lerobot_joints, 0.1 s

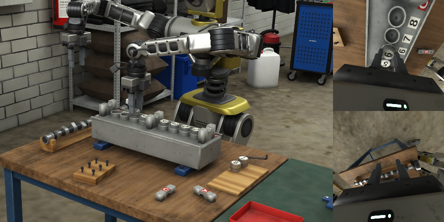R joints 133 70 -124 109 -75 92 -56, 390 -350 227, 0 0 -100, -100 0 0, 40. L joints 104 17 -107 91 103 -77 -13, 448 35 145, 0 0 -100, -99 -13 0, 32. Torso joints 394. Base. Camera 1742 1293 738, -72 -62 -31, -66 75 4
{"right_j1.pos": 133.0, "right_j2.pos": 70.5, "right_j3.pos": -124.1, "right_j4.pos": 108.8, "right_j5.pos": -75.0, "right_j6.pos": 92.4, "right_j7.pos": -55.5, "right_grip.pos": 36, "left_j1.pos": 103.8, "left_j2.pos": 17.4, "left_j3.pos": -106.9, "left_j4.pos": 90.6, "left_j5.pos": 103.4, "left_j6.pos": -77.4, "left_j7.pos": -12.7, "left_grip.pos": 29, "t1.pos": 394.3, "forward.pos": 0.0, "left.pos": 0.0, "turn_left.pos": 0.0}

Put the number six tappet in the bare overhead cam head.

{"right_j1.pos": 133.0, "right_j2.pos": 70.4, "right_j3.pos": -124.1, "right_j4.pos": 108.8, "right_j5.pos": -75.0, "right_j6.pos": 92.4, "right_j7.pos": -55.5, "right_grip.pos": 36, "left_j1.pos": 102.7, "left_j2.pos": 17.4, "left_j3.pos": -107.5, "left_j4.pos": 90.8, "left_j5.pos": 102.2, "left_j6.pos": -76.4, "left_j7.pos": -12.4, "left_grip.pos": 23, "t1.pos": 394.3, "forward.pos": 0.0, "left.pos": 0.0, "turn_left.pos": 0.0}
